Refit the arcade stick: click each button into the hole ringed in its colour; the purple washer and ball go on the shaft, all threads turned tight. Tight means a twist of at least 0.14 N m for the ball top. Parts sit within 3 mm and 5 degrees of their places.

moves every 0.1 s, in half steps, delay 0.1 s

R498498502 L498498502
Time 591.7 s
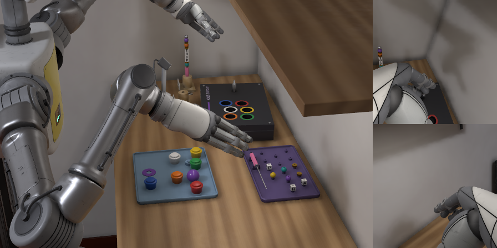C528 R516667549556566550567498426104t509490633i525612635m507613635r489613631e430675478 L518657684571563470489468406104t509510633i525388635m507387635r489387631e448612752

B496497500
B487490500
B475480500
B464471500
B457465500
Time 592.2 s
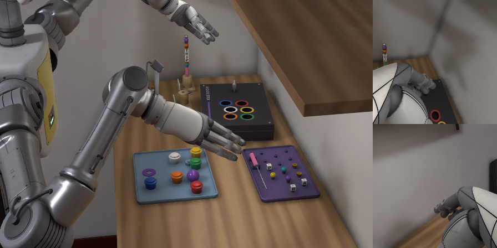C528 R510667544556566549567498426104t509490633i525612635m507613635r489613631e426675473 L512658679571564469489467406104t509510633i525388635m507387635r489387631e443612748

B454463501
B456464501
B462469500
B471477500
B483487500
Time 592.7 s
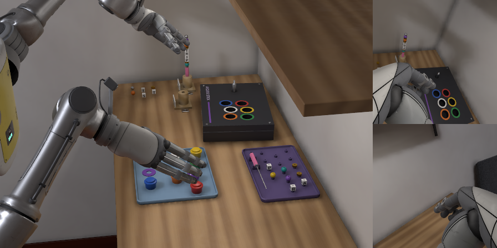C528 R489667523556566550567498426104t509490633i525612635m507613635r489613631e406675454 L491657658571563470489468406104t509510633i525388635m507387635r489387631e423612728

hold
hold
hold
hold
hold
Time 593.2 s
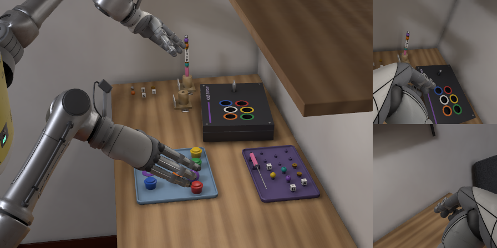C528 R488667522556566550567498426104t509490633i525612635m507613635r489613631e402675451 L489658657571564470489468406104t509510633i525388635m507387635r489387631e419612725

hold
hold
hold
hold
hold
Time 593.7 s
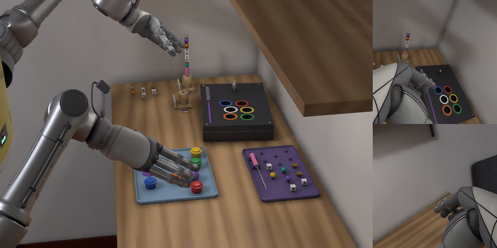C528 R487667522556566550567498426104t509490633i525612635m507613635r489613631e402675450 L489657657571563470489468406104t509510633i525388635m507387635r489387631e419612725

hold
R498490501e502494500 L498490501e502494499
R498476501e502480500 L498478501e502480499
R498460501e502464500 L498462501e502464499
R498448501e504452501 L498450501e500456500
R498442501e506448501 L498442501e500454500
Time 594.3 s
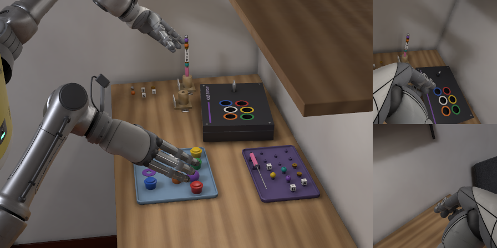C528 R487662522556566550567498426104t509490633i525612635m507613635r489613631e402671450 L489653657571563470489468406104t509510633i525388635m507387635r489387631e419607725

R498446501e504450501 L498446501e500454500
R498452501e502454500 L498452501e502456499
R498456501e502458500 L498456501e502458499
R498458501e502460500 L498458501e502460499
R498458501e502462500 L498458501e502460499
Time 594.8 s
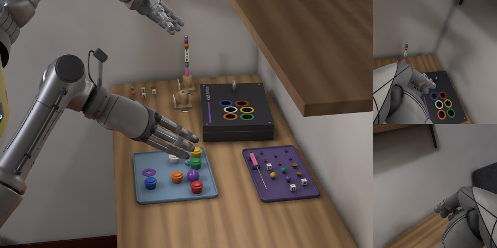C528 R487649522556566550567498426104t509490633i525612635m507613635r489613631e402658450 L489640657571564470489468406104t509510633i525388635m507387635r489387631e419595725

R498462501e502464500 L498462501e504462499
R498472501e498472501 L498472501e506468499
Le504484499
R498496501
hold
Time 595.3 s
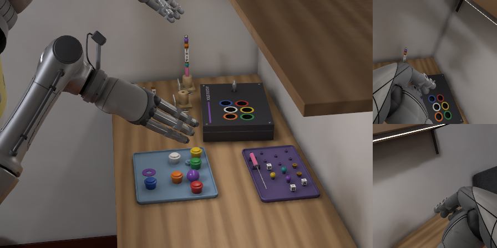C528 R487642522556566550567498426104t509490633i525612635m507613635r489613631e401650450 L489632657571563470489468406104t509510633i525388635m507387635r489387631e419586725

hold
hold
hold
Li498500500m499510500r500504501
Li495500500m498537491r499525499
Li493500500m499559467r499561478
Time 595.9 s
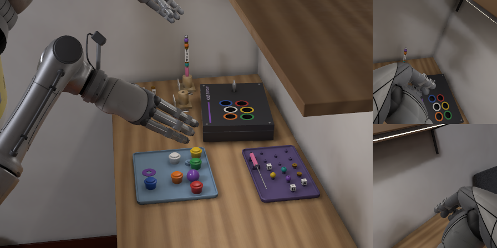C528 R487642522556566550567498426104t509490633i525612635m507613635r489613631e402650450 L489632657571563470489468406104t509510633i524387635m506393635r489389632e419587725

Li494500500m501551450r500564450
Li496500500m501527459r502540444
Lm501507480r502511462
Lm501502493r501501488
Lm501501495r500500496
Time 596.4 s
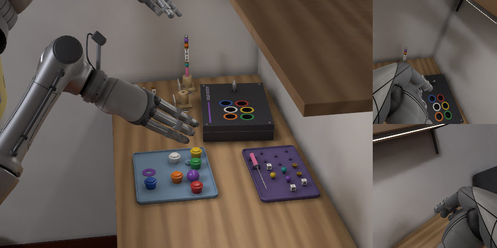C528 R487642522556566550567498426104t509490633i525612635m507613635r489613631e402650450 L489632657571563470489468406073t509510633i516389635m506452585r489457574e419587725

L496502499500502500500t501496501i500503501
L494514490502510499500t501492501i500506501m500500498
L490526479505520497500t502490500i500509500
L488536471507528497500t502489500i500510500
L488542464507534497500t502490500i500509500
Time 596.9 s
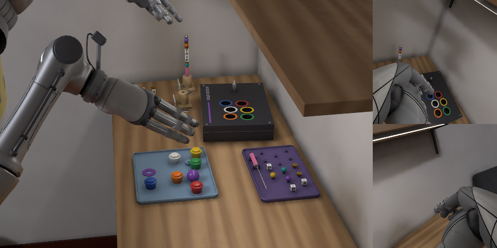C528 R487642522556566550567498426104t509490633i525612635m507613635r489613631e402650450 L488636653569563465479470407059t510501634i517398636m507453580r489457572e419588725

L488546462507536496500t502490500i500510500
L486546462507536496500t502490500i500511500
L486546462507536497500t502489500i500510499
L486546462507536497500t502490500i500509500
L488546462507536496500t500492499i500508499m500500499r500500499
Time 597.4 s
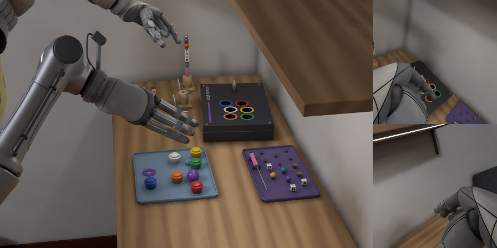C528 R487642522556566550567498426104t509490633i525612635m507613635r489613631e402650450 L485648642557565449450477416036t513485634i517414635m507453580r489457572e422593726

L488544462507536496500t500503500i499500500m499500500e510518502
L488546462507536497500t500502500i500501500m499500500
L488544462507536497500t500499501m500500501
L488544462507536497500t501480497i502521496m501500498r500499499
L490542465505536495500t500499500i499500500m501500499
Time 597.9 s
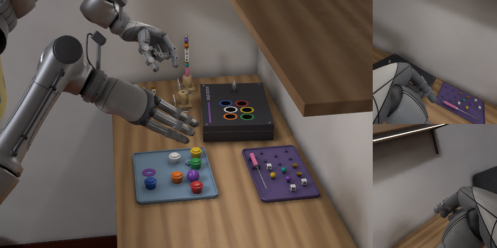C528 R487642522556566550567498426104t509490633i525612635m507613635r489613631e402650450 L481661631540567438425484435030t513482634i517418635m506453580r489457571e425599726

L489540469505534495500t500501500i500497500m500500501r500500501
L491538469507534496500t499508501i499489502m500500501
L491538469507536497500
L492536472507536497500e509514496
L494534474507534496500e512510493
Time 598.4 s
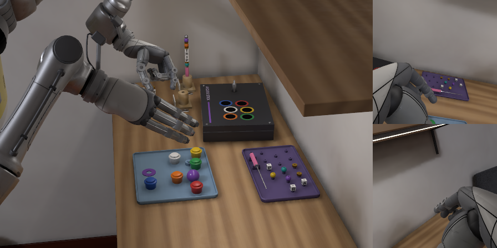C528 R487642522556566550567498426104t509490633i525612635m507613635r489613631e402650450 L478672622521571432408490462028t514480634i516418636m507453580r489457572e428606726

L494532474507534496500
L494532474507536497500
L495530476507536497500
L497530479507534496500
L495528478507536496500
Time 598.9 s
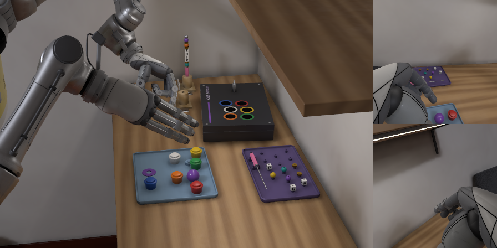C528 R487642522556566550567498426104t509490633i525612635m507613635r489613631e401650450 L477681615501575434400495492028t514480634i516418636m507453580r489457572e431608724

L495528478507536497500
L495530478507532497500
L490546471505522497500e532518466
L488564464502510499500e540556470
L487580460500504500500e541588473
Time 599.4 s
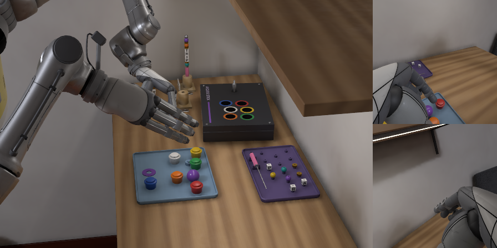C528 R487642522556566550567498426104t509490633i525612635m507613635r489613631e402650450 L475692608487579440402497518028t514480634i516418636m507453580r489457572e437607717

L486584462e534600479
L488580471e522598485
L492564482e516574485
L496544493
L496526499
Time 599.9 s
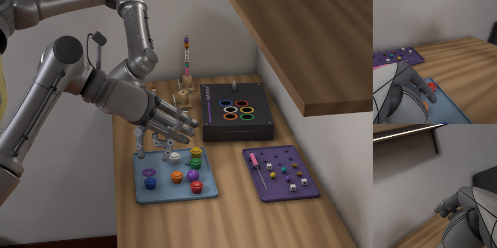C528 R487642522556566550567498426104t509490633i525612635m507613635r489613631e402650450 L473711600485579440402497520028t514480634i516418636m507453580r489457572e445629711

L496514501
hold
hold
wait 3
L497496503
hold
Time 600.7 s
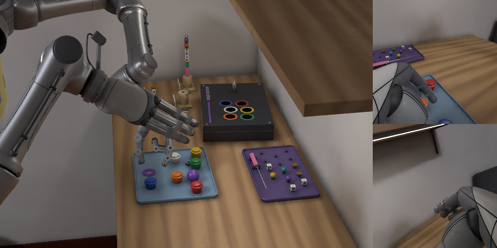C528 R487642522556566550567498426104t509490633i525612635m507613635r489613631e402650450 L472714600486579440402497519028t514480634i516418636m507453580r489457572e445633711

hold
hold
L495510497
L492524490
L491534486
L491536486
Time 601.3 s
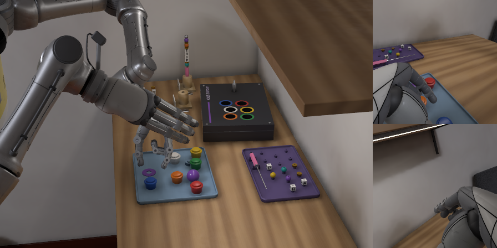C528 R487642522556566550567498426104t509490633i525612635m507613635r489613631e402650450 L471716599486579440402497519028t514480634i516418636m507453580r489457572e445636710

L493534488
L494528492t500498500i500502500
L495522495t501495500i500506500
L497516495
L499510498t501496500i500506500
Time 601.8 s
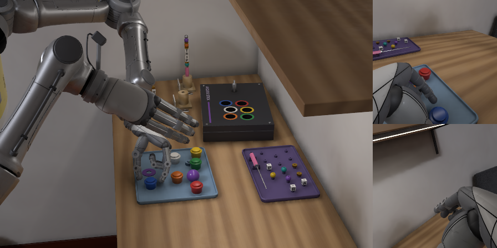C528 R487642522556566550567498426104t509490633i525612635m507613635r489613631e402650450 L470724595486579440402497519025t514478634i516420636m507453580r489457572e446645708

Lt501497501i500506500
Li500506500
Lt501496500i500506500
Lt500497499i500503499
Lt501493498i501507498m500500498r500500498
